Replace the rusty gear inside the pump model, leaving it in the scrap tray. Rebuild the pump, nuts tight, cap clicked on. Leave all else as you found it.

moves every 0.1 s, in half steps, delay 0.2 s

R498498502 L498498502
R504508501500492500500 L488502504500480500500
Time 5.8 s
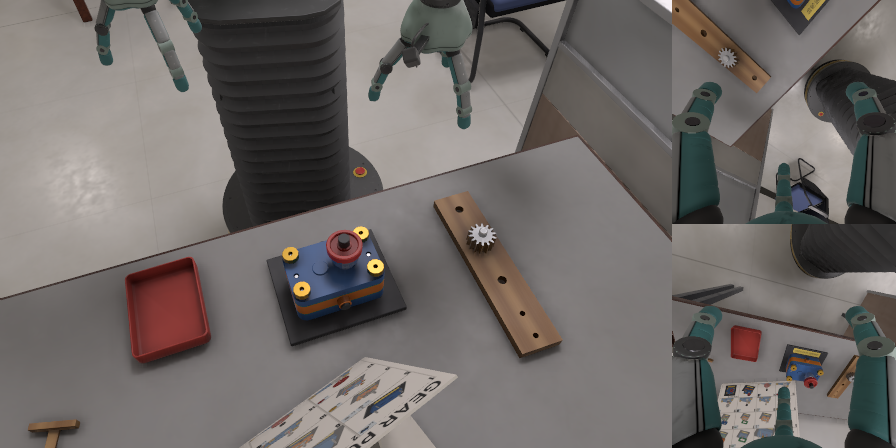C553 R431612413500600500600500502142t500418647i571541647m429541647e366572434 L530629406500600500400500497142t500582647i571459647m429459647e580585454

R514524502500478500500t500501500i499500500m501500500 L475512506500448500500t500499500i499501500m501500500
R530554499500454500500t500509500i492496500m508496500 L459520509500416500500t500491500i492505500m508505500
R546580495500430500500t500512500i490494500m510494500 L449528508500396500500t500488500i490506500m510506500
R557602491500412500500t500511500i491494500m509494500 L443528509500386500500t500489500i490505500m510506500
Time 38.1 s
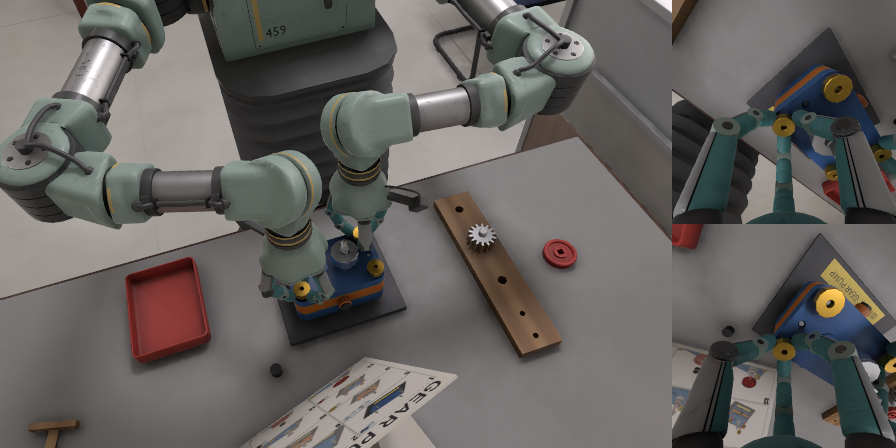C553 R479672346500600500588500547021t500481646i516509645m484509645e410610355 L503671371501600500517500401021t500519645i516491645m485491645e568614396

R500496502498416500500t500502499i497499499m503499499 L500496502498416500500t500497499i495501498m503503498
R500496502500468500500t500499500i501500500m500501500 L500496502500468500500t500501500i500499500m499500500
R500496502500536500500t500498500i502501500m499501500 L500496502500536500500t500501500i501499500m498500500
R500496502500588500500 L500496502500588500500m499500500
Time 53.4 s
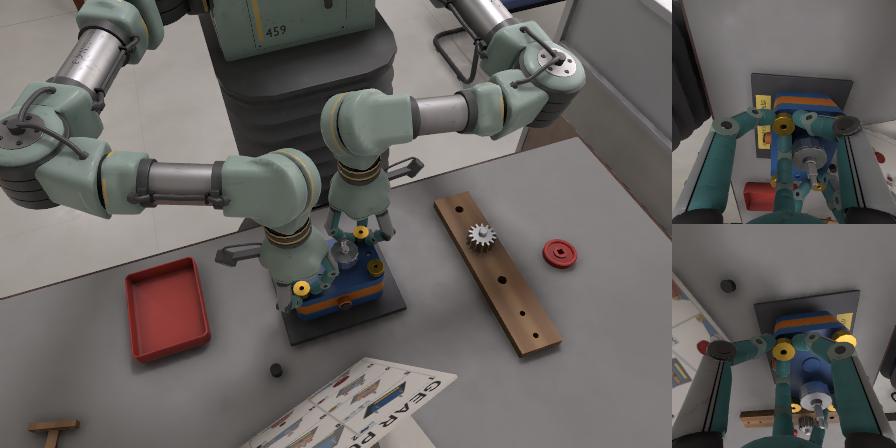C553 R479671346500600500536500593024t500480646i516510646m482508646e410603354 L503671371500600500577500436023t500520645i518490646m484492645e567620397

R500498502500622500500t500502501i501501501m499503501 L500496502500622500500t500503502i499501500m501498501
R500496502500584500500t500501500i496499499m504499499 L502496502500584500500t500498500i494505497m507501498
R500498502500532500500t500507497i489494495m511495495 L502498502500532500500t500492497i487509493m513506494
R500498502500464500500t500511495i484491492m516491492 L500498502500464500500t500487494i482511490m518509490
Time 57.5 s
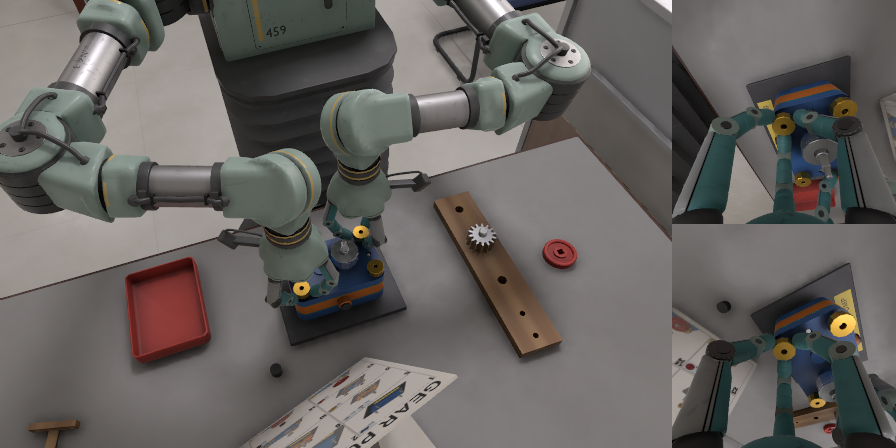C553 R479671346500600500571500570025t500480645i518510646m482511646e410606354 L503671371500600500544500410025t500521646i518490646m482490646e568615396

R500498502498464500500t500510496i484492492 L500496502500464500500m516508492
R498496502498412500500 L500498502498410500500t500492497i488508494m513506494e499534504
R498496502498380500500t500510496i484491492m515491492 L500496502498380500500i488507494
R500496502500378500500t500508497i488493494m513493494 L500496502500378500500t500494498i490504496m509505496
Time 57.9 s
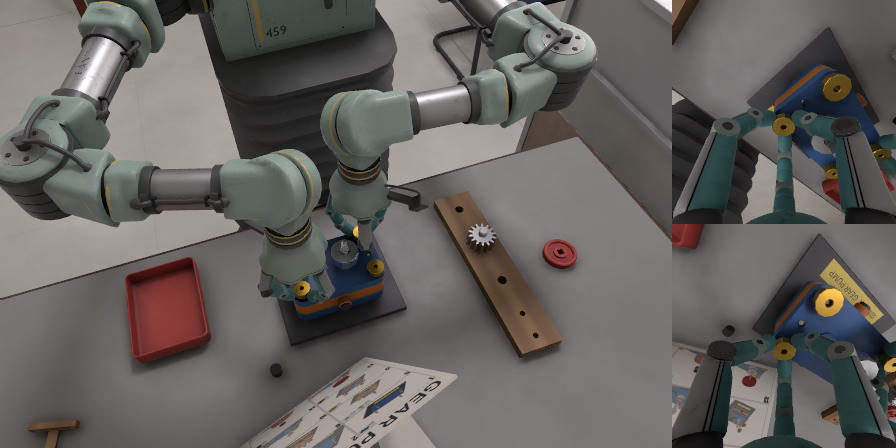C553 R479671346500600500588500547021t500482645i516509645m484510645e410609355 L503671371500600500517500401021t500519645i516491646m485492646e568612396

R500496502500416500500t500503499i496497498m505498498 L500498502500416500500t500498499i496501499m503502499
R500498502500468500500t500499500i501500500m500501500 L500498502500468500500t500501500i500499500m499500500
R500498502500536500500i501500500m499501500 L500498502500536500500t500502500i501499500m498499500
R500498502500588500500 L500498502500588500500
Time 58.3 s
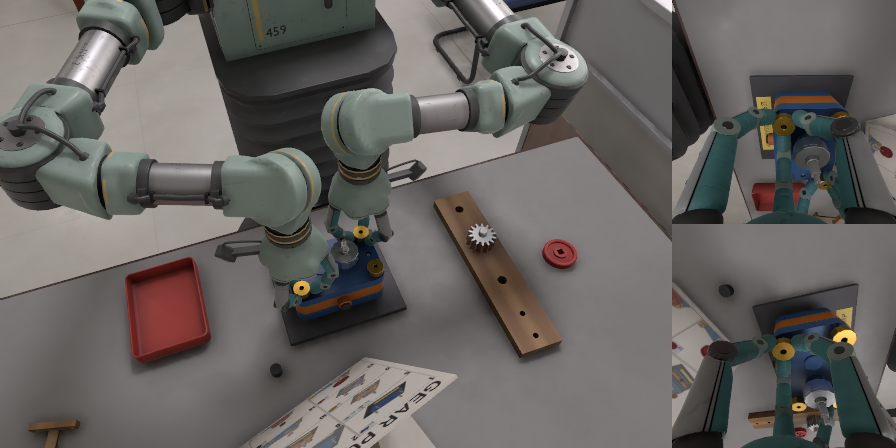C553 R479671346500600500537500593021t500481645i515509646m483509645e410603354 L503671371500600500577500436022t500519646i517491646m485491646e568619397

R500498502500620500500e502522500 L500498502500620500500e506466497
R500498502500622500500t500497501i501501501m502499501 L501498504500622500500t500497501i497501500m501501500
R500496502500584500500t500501500i496499499m503498499 L501496504500584500500t500498499i495502498m504502498
R500498502500532500500t500507498i488495495m510494496 L500496502500532500500t500493497i488507495m511506495
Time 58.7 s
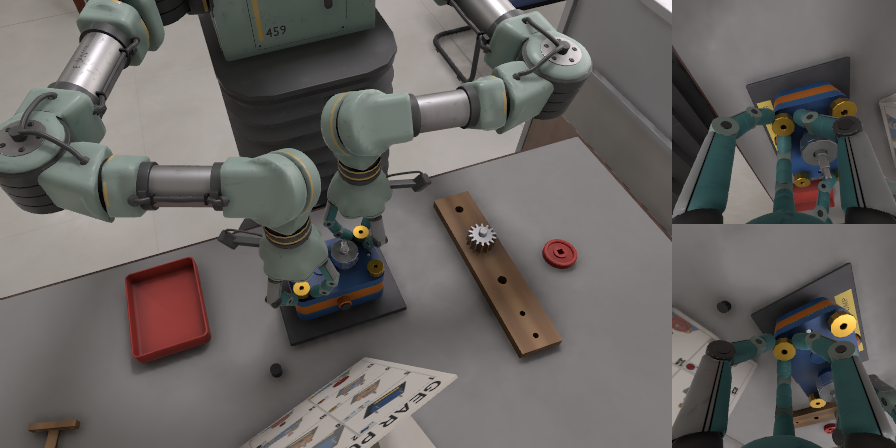C553 R479671346500600500571500570024t500480645i517509646m482511646e410606354 L503671371500600500544500410026t500521646i519490646m482490646e568615396

R500498502500464500500t500513495i482490490m516490491 L500498502500464500500t500489495i484510491m516509492
R500496502500410500500t500510496i485492492m514491492 L500496502500412500500t500492496i488508493m512506494
R500496502500380500500t500506497i489493494m511494494 L500496502500380500500t500492496m512507494
R500496502498378500500i491494496m509495496 L500496502500378500500t500495498i491505496m508505496
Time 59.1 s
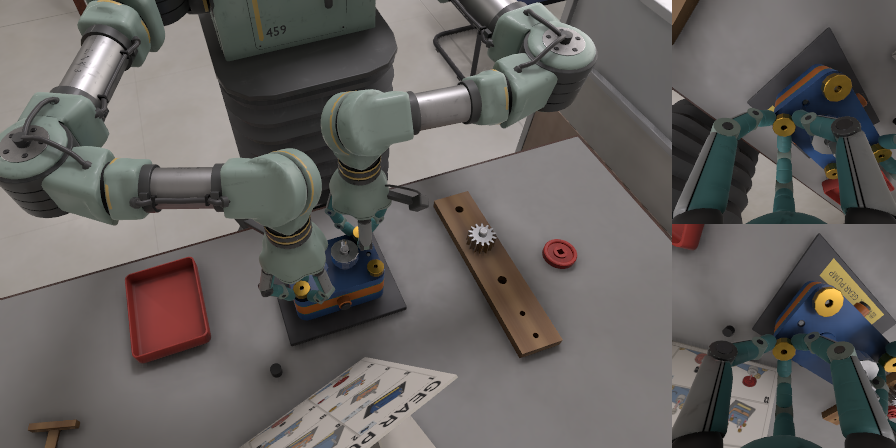C553 R479671346500600500588500547021t500482645i516509646m484510646e410607354 L503671371500600500517500401021t500519645i516490646m485491646e568612396

R500496502498416500500t500502499i497498499m503498499 L500496502500416500500t500498500i497501499m503502499
R500496502500468500500t500499500i501500500m499500500 L500496502498468500500t500501500i500499500m499500500
R500496502500536500500t500498500i502501500m499501500 L500496502498536500500t500502500i501499500m498499500e498496498
R500498502500588500500 L500498502500588500500
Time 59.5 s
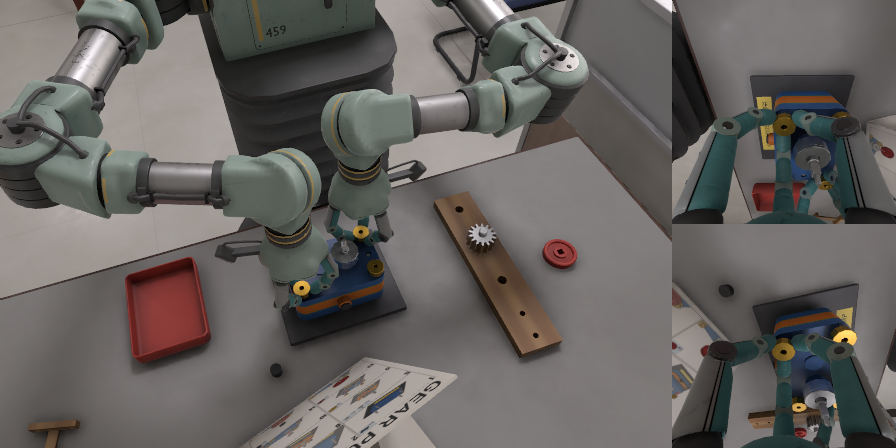C553 R479671346500600500537500593021t500481645i515510646m483510646e410602354 L503671371500600500577500436022t500520646i517491646m485491646e568618396

R500498502500620500500 L500498502500620500500
R498498502500622500500t500501501i499498500m502499500 L500498502500622500500t500502501i498501500m501501501
R498498502500584500500t500501500i496497499m503498499 L500496502500584500500t500496499i493504497m506504498
R500496502500532500500t500506498i489493495m510494495 L500496502500532500500t500490496i486508493m513508494
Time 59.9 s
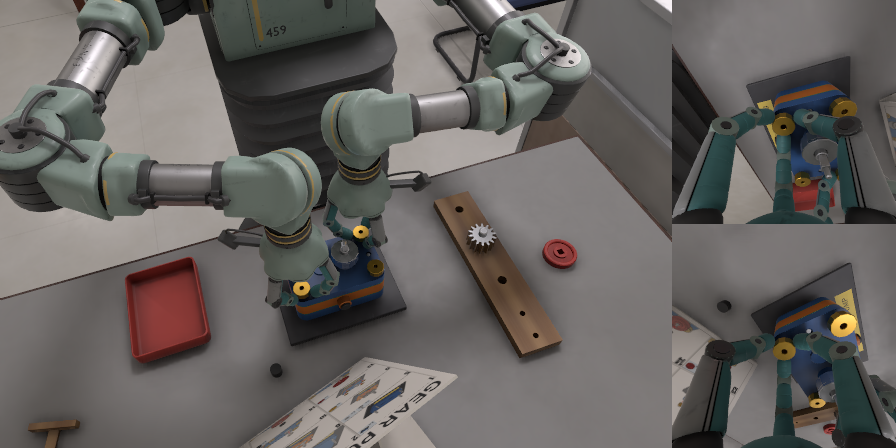C553 R479671346500600500571500570025t500479645i518511646m482511646e410605354 L503671371500600500544500410026t500521646i518490646m483490646e568615396

R500498502500464500500t500511494i482490490m517490490 L500498502500462500500t500486493i481512489m517510489
R500498502500412500500t500511495i482491490m517489490 L500498500498410500500t500488494i483511490
R500496500500380500500 L502496500500380500500t500489495
R500496500498378500500t500507497i487493493m512493494 L502496502500378500500t500492497i487508493m511507494e495542505
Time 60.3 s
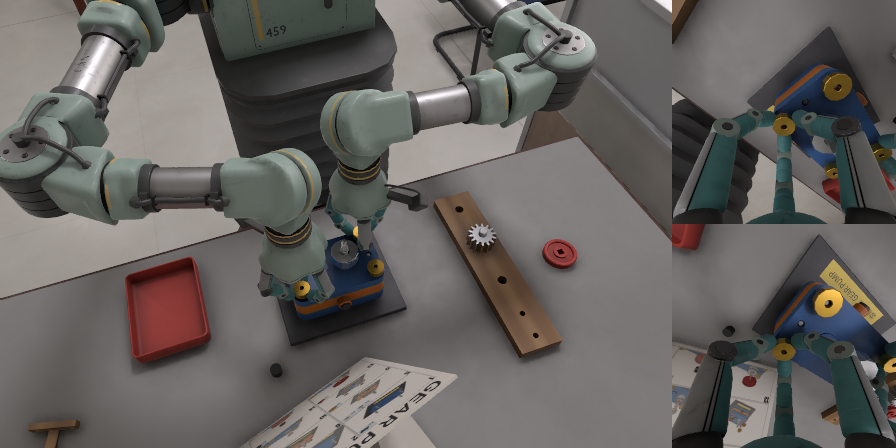C553 R479671346500600500588500547021t500482645i516508646m484510645e410608354 L503671371500600500517500401020t500519645i516490646m485491645e568612396

R500496500498416500500t500503499i496497498m505498498 L502496502500416500500t500497499i495503498m504503498
R500496502498466500500t500499500i501500500m500501500 L500496502500468500500t500501500i500499500m499500500
R502496502500536500500t500499500i502500500m500501500 L500496502500536500500t500501500i501499500m499499500
R502496502500588500500 L500496502500588500500
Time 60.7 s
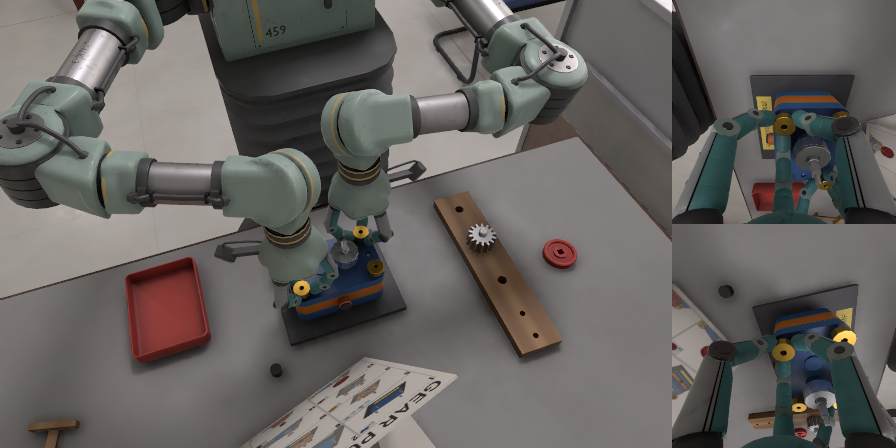C553 R479671346500600500537500593021t500482645i516509646m483510645e410603354 L503671371500600500577500436021t500519645i516490646m485491645e568619397

R500498502500620500500 L500498502498620500500
R498498502500622500500t500499501i498500500m501499500 L501498504498622500500t500503501i501502500m500501501
R499498504500584500500t500505498i490496496m508495496 L501498504500584500500t500497499i494505497m505503498
R501496504500532500500t500510496i484492492m515491492 L502496502500532500500t500491497i487509494m512507494
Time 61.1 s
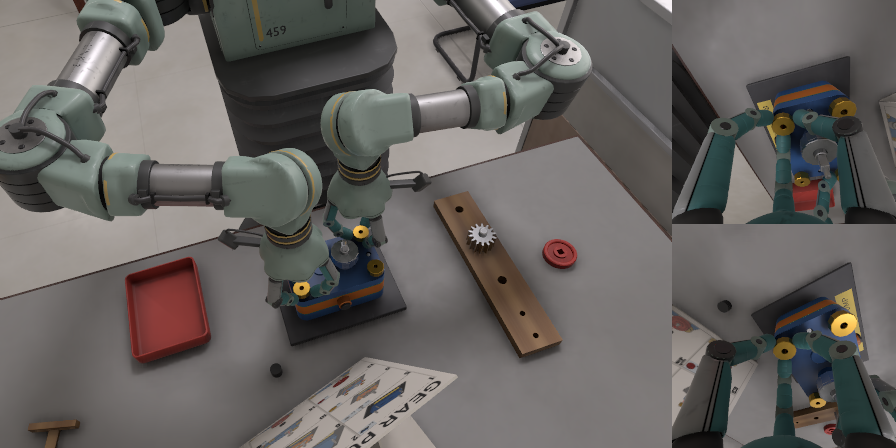C553 R479671345500600500571500570025t500480645i518509646m482511646e410605354 L503671371500600500544500410025t500520645i518488646m484490646e568614396

R502496502500464500500t500512495i482491490m517489491 L502498502500464500500t500486494i482512490m517510490e498522502
R502496502500412500500t500505498i488495495m511493495 L502496502500410500500
R502496502500380500500t500505498i489496495 L500496502500378500500
R500496502500378500500t500505498i491496496m509496496 L500496502500378500500t500492496i488508493m512508493
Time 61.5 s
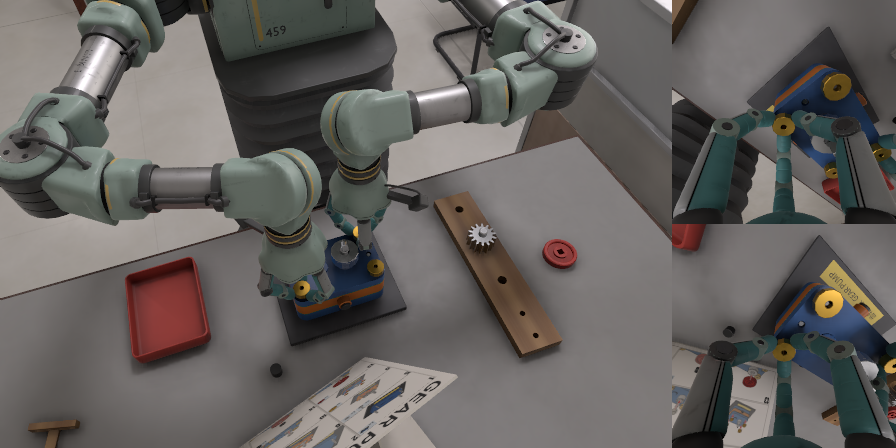C553 R479671346500600500588500547020t500483644i516508645m483509645e410608354 L503671371500600500517500401020t500518645i515490646m485491645e568612396

R500496502500416500500t500502499i497498498m504499498 L500496502500416500500t500497499i496503498m504503498
R500496502500468500500t500499500i501500500m500501500 L502496502500468500500t500501500i500499500m499499500
R502496502500536500500m499501500 L502496502500536500500t500501500i501499500m498499500
R500498502500588500500 L500498502500590500500
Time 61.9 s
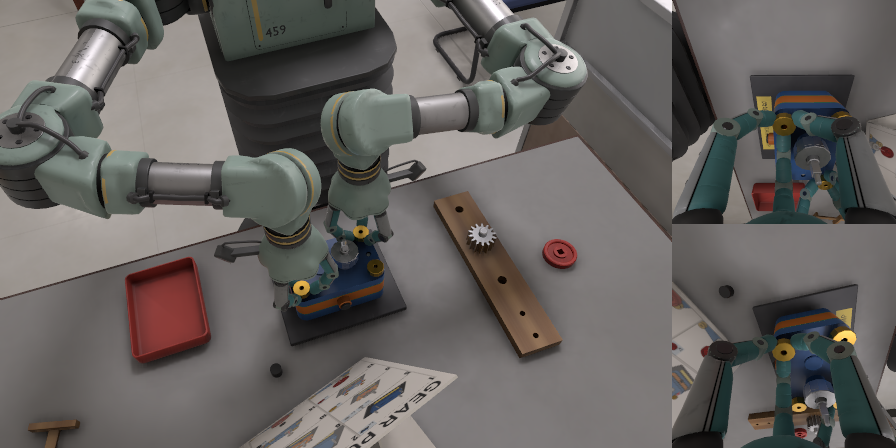C553 R479671346500600500537500593021t500482645i516508645m483509646e410602354 L503671371500600500577500436021t500519645i516490646m485491645e567619397

R501498504500620500500 L500498502498620500500
R500498502498622500500t500498501i498502500m501499500 L500498502498622500500t500503501i502501500m501501501
R500498502500584500500t500504499i492498497m507496497 L501498504500584500500t500497499i494505497m505503498
R500498502500532500500t500509496i485493493m514492493 L501496504500532500500t500491497i487509494m512507494
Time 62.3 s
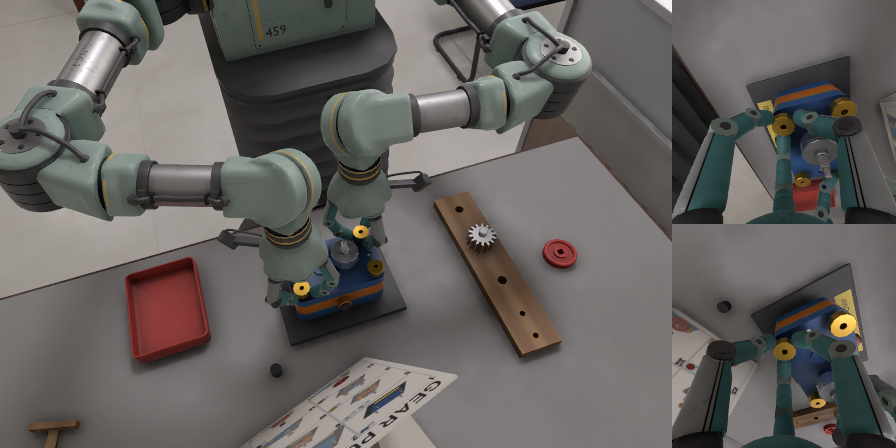C553 R479671346500600500571500570025t500481645i518508646m481511646e410605354 L503671371500600500544500410025t500520645i518488646m483490645e568614396

R500496502500464500500t500513494i481491490m517490491 L500498502500462500500t500486494i482511490m518510490e496520501
R500496502498412500500t500506497i488495494m511494495 L502496502500410500500
R502496502498380500500 L500496502500380500500t500489495m516509491
R502496502500378500500t500505498i491496496m509496496 L502496502500378500500t500492497i488508494m511507494
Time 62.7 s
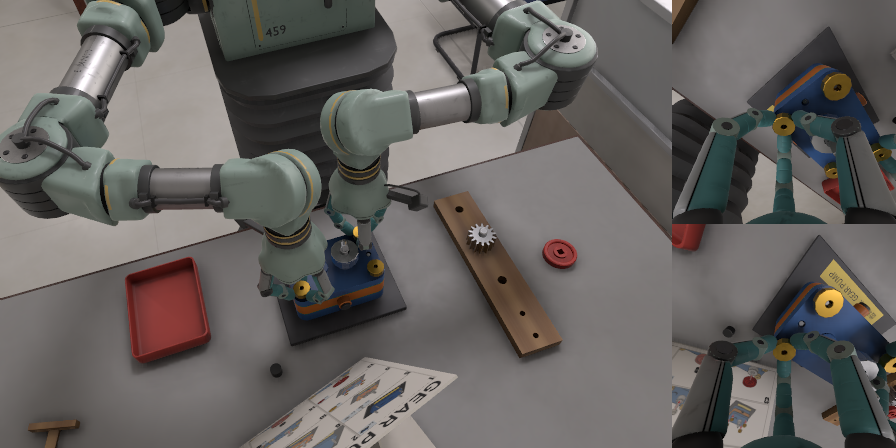C553 R479671346500600500588500547020t500483645i516508645m483509645e410608354 L503671371500600500517500401021t500518645i516490645m485491645e568612396

R502496502500416500500t500502500i497498499m503498499 L500496502500416500500t500497499i496503498m504503498
R500496502500468500500t500499500i501500500m500501500 L500496502500468500500t500501500i501499500m499500500
R500496502500536500500i501500500m499501500 L500496502500536500500t500501500i501499500m499499500
R500498502500588500500 L501498504500590500500
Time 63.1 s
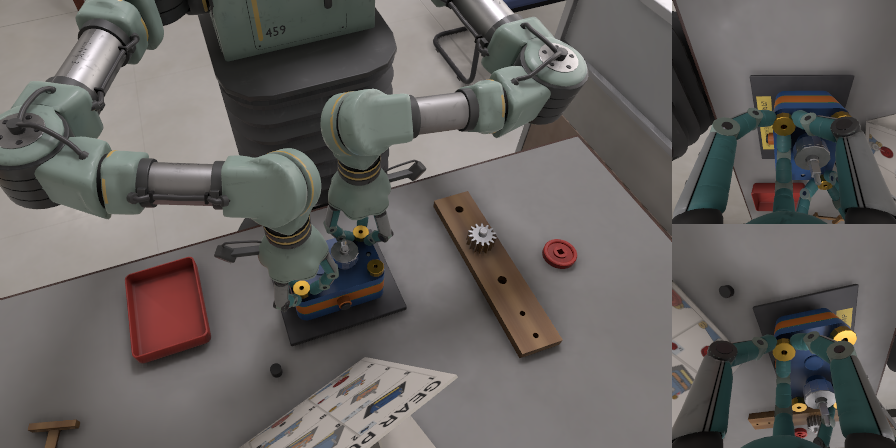C553 R479671346500600500537500593021t500482645i516508646m483509645e410603354 L503671371500600500577500436021t500519645i516490646m485491645e568618396

R501498504500620500500 L500498502498620500500
R501498504500622500500t500500502i500503501m498501501 L500498502498622500500t500502501i502500501m501501501e504470497
R501498504500584500500t500500501i495500498m503499499 L500498502500584500500t500497499i495504498m505503498
R500498502500532500500t500506498i488495495m510494496 L503498504500532500500t500491496i488508494m512507494
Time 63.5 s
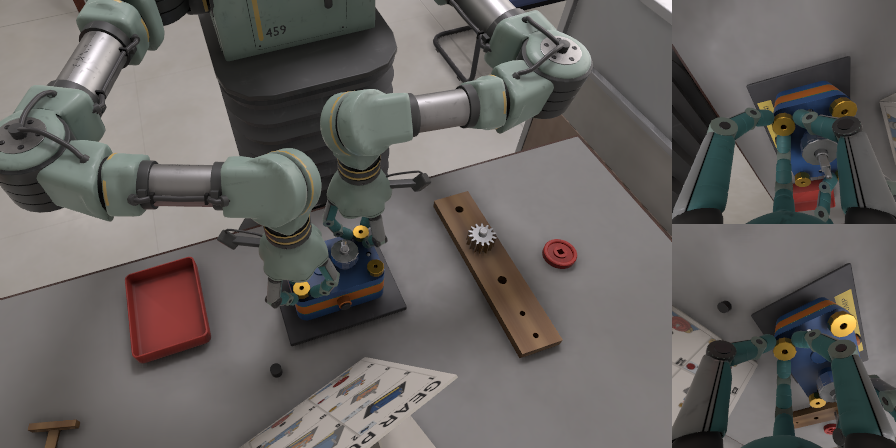C553 R479671346500600500571500570025t500481645i519508646m481510646e410605354 L503671371500600500544500410025t500521646i518489646m483490646e568614396

R500496502500464500500t500513494i481490490m518490491 L503498504500464500500t500486494i482511490m518509490
R500496502500410500500t500509496i487493494m512493494 L502496502500410500500t500491496i486509492m514507492
R500496502498380500500i487493494m513494494 L502496502500380500500t500493497i488507494m512506494
R502496502498378500500t500507497i488494495m512494495 L502496502500378500500t500494498i489506495m511505495
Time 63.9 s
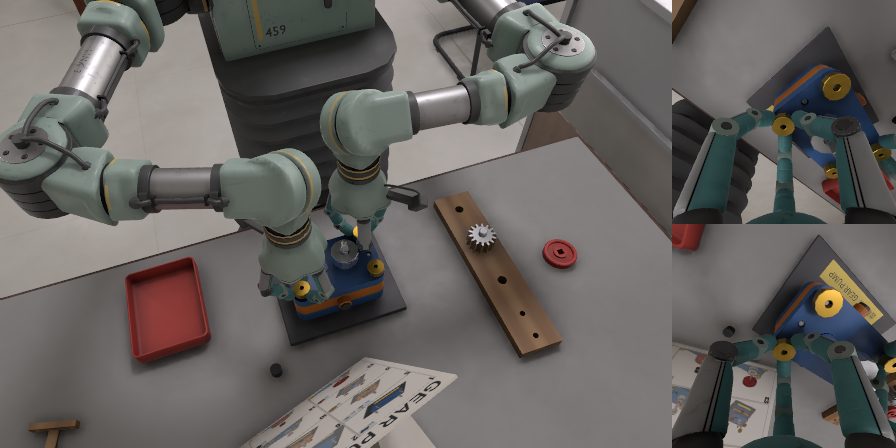C553 R479671346500600500588500547020t500482645i516508645m483509645e410608355 L503671371500600500517500401021t500518645i516490645m484492645e568612396

R502496502500416500500t500509496i486493493m514493493 L501496504500416500500t500492497i487507494m513506494
R502496502500460500500t500510495i484492491m516492492 L501496504500458500500t500491496i485508492m515507492
R500496502500490500500t500509496i486493493m514493493 Lt500489495i483509491m516508491
Rt500508496i487493493m513494494
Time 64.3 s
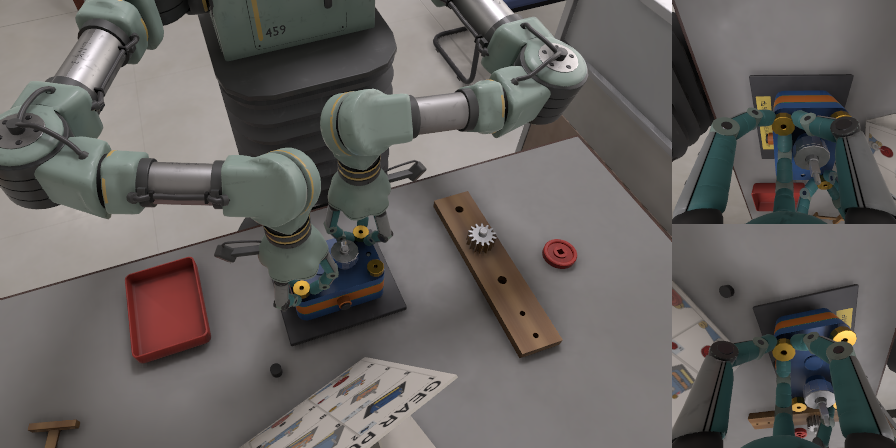C553 R479671346500600500537500593020t500482645i515508646m483509645e410603354 L503671371500600500577500436021t500518645i517490646m484492645e567618396

Rt500509496i485492492m515493493 Li483508491m515509491
Rt500505498i491495496m509496496 Lt500492496i487506493m512507493
Rt500502500i497498499m503498499 Lt500497499i496502498m504502498
R502496502500508500500t500499500i501500500m499500500 L503496504500508500500t500501500i501500500m500499500
R502498502500546500500t500498500i502501500m498501500 L503496504500546500500t500502500i502499500m499499500
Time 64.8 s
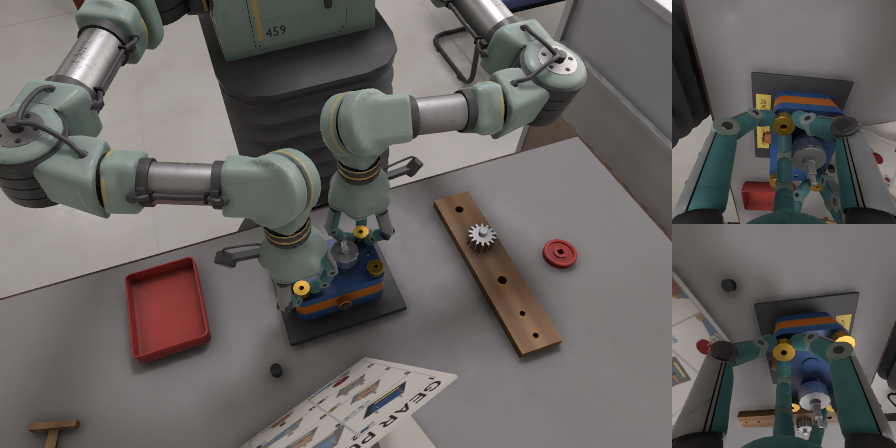C553 R479671346500600500533500595021t500482646i516508646m483509646e410602354 L503671371500600500580500439020t500518645i517491646m485492645e567619396

R501498504500590500500 L503498504500590500500
R501498504500620500500 L500498502500620500500
R500498502500622500500t500502501i499502500m503499501 L500498502500622500500t500498501i498501501m499499501
R500498502500584500500t500502500i495499499m504499499 L500496502500584500500t500499500i497502499m503501499
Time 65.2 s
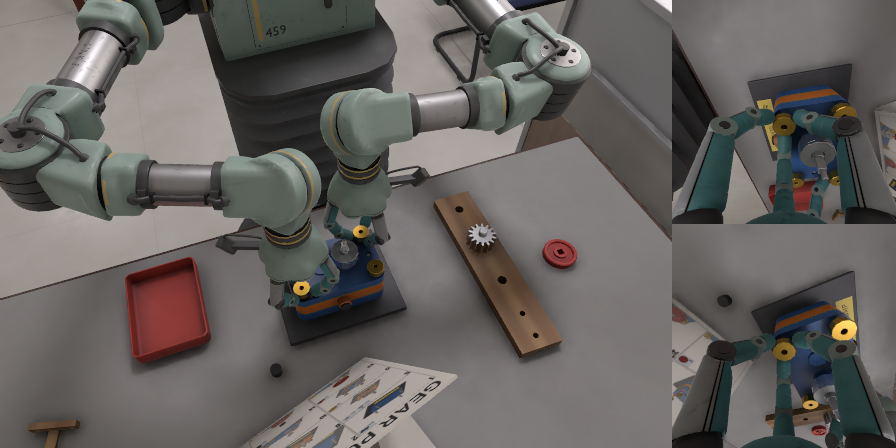C553 R479671346500600500564500577026t500480646i519509646m481510646e410604354 L503671371501600500553500415025t500521645i519489646m483491646e568616396

R500498502500532500500t500508497i489494495m510495495 L500496502500532500500t500493497i490506495m511505495
R501496504498462500500t500513493i482490490m516491490 L500498502500462500500t500490495i485508492m516509492e503522504
R500496502498410500500t500510495i485492492m513492493 L500498502500410500500t500493497i489507494m512506494
R500496502498380500500 L502496502498380500500i489506495
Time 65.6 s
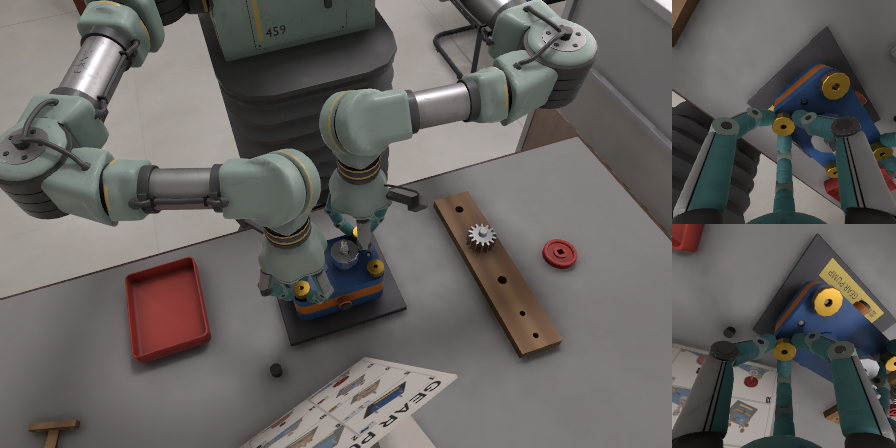C553 R479671346500600500591500542021t500482646i516509646m484510645e409608355 L503671371501600500512500401022t500519645i517490645m484491646e568610395

R502496502500380500500t500505497i492496496m508496496 L502496502498378500500t500495498i492504496m508505496
R502496502500416500500t500502499i497498499m503499499 L502496502500416500500t500498499i497501499m503502499
R500496502500468500500t500499500i501500500m500501500 L500496502500468500500t500501500i500499500m499500500
R500496502500536500500t500499500i502501500m499501500 L501496504500536500500i501499500
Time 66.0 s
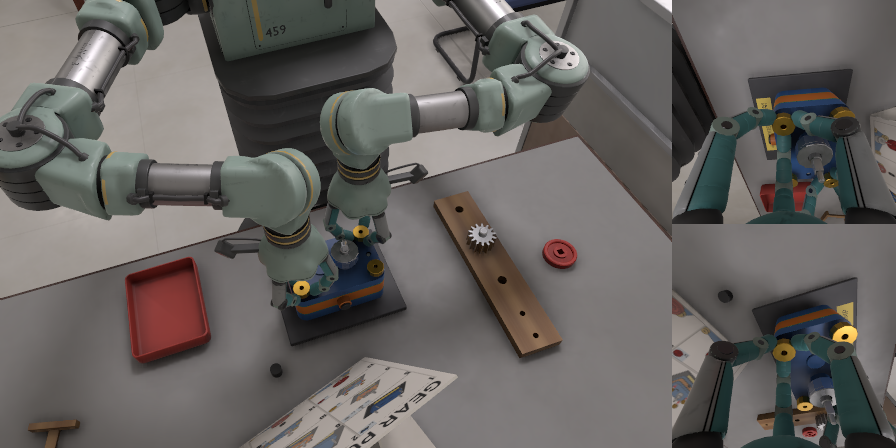C553 R479671346500600500542500591021t500482645i516509645m483509645e410604354 L503671371500600500573500432021t500519645i517491645m484491646e568617396

R501496504500588500500t500499500 L501498504500590500500t500501500
R501496504500620500500 L500498502500620500500
R501498504500622500500t500501501i501502501m498501501 L500498502500622500500t500501501i499500500e501468496
R500498502500584500500t500503499i495498498m505497498 L500496502500584500500t500496499i493504497m507503497
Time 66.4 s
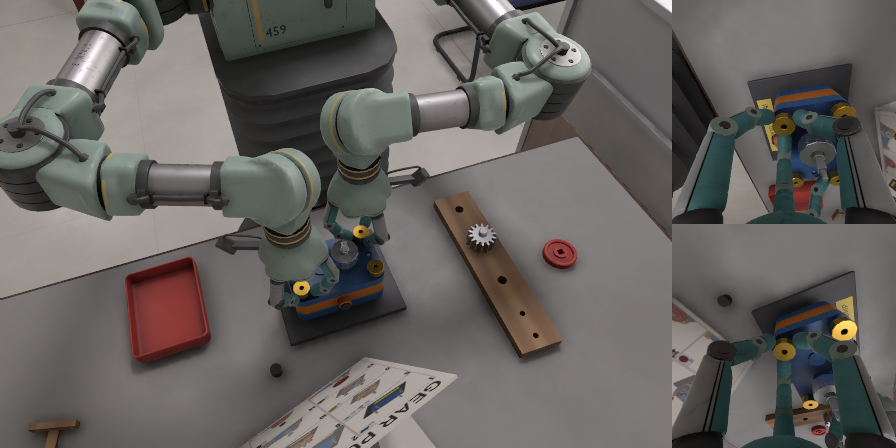C553 R479671346500600500563500577025t500480646i519510646m482511646e410604354 L503671371501600500553500415025t500520645i518489646m483491646e568616396

R500498502500532500500t500509496i488493494m512493494 L501498504500532500500t500491497i487508494m513507494
R500496502500464500500t500513493i482490490m518490490 L502496502500464500500t500487494i483510490m518509490
R500496502500412500500t500510495i486492493m513492493 L502496502498410500500t500493497i489507495m512505495
R500496502498380500500 L502496502500380500500t500494497i489506495
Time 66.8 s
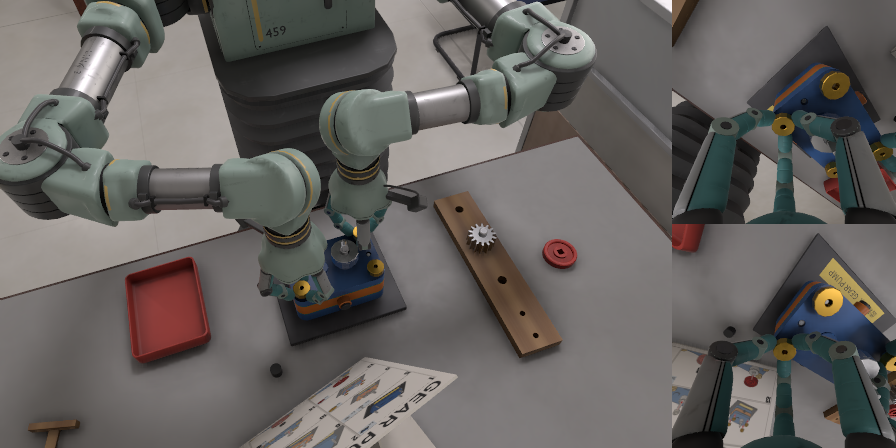C553 R479671346500600500591500543021t500482645i516509645m484509645e409608355 L503671371501600500512500401021t500518645i517490645m484493645e568611395

R502496502498378500500t500507497i490494495m510495495 L503496504500378500500t500495498i491505496m509504496
R500496502498416500500t500502499i497498499m504498499 L501498504500416500500t500498499i496502498m503502498
R501496504500468500500t500499500i501500500m500501500 L501498504500468500500t500501500i500499500m499500500
R501496504500536500500m499501500e504502499 L501498504500536500500t500501500i501499500
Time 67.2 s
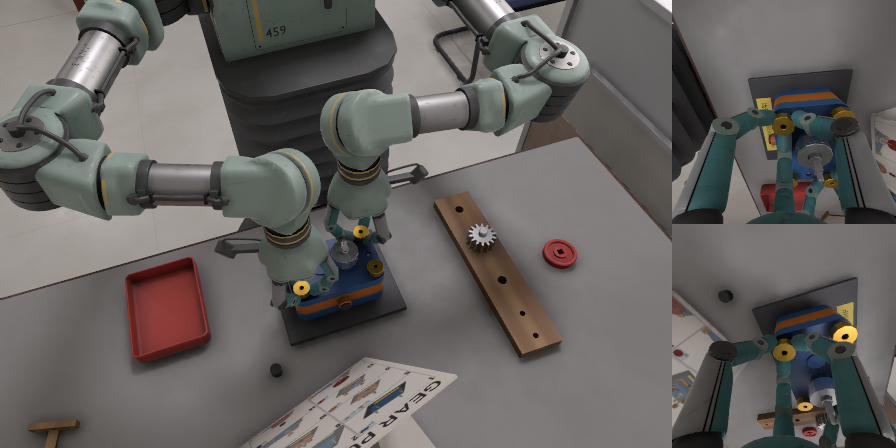C553 R479671346500600500542500591021t500482645i516509645m483509645e410604354 L503671371500600500573500432021t500518645i517490645m484492645e568617396

R501496504500588500500 L501496504500588500500m499500500
R500496502500620500500 L500496502500620500500
R500498502500622500500t500501501i502502501m498501501 L500496502500622500500t500502501i501500501m501497501
R500498502500584500500t500502500i495498499m504497499 L500498502500584500500t500496499i494504498m507502498
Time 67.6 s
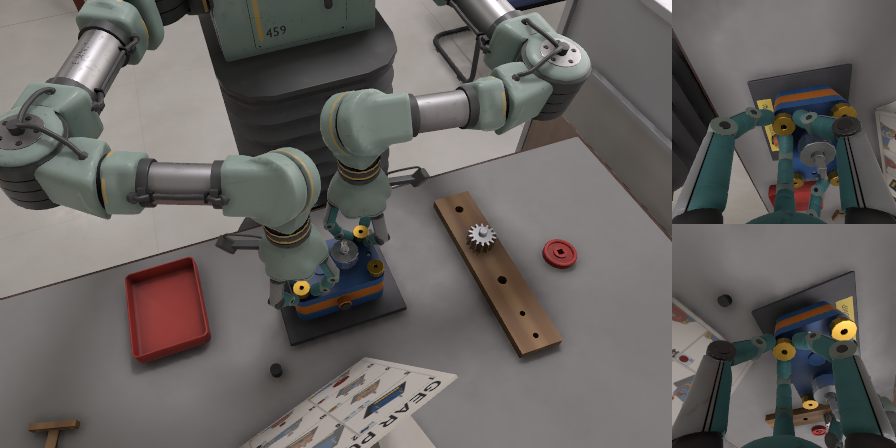C553 R479671346500600500564500577024t500481645i518509645m482511645e410603354 L503671371501600500553500415025t500520645i518489646m482492646e568616396

R500498502500532500500t500508497i488494495m511493495 L500498502500532502500t500490496i487508494m514507493
R501498504500464500500t500513494i482490491m517490491 L501498504500464502500t500486494i482510490m518510490e503520504
R503496504500410500500t500510495i486493493m513493493 L502498502498410500500t500490495i486508492m515507492
R502496502500380500500t500507497i490494495m510496496 L502496502500380500500t500491496
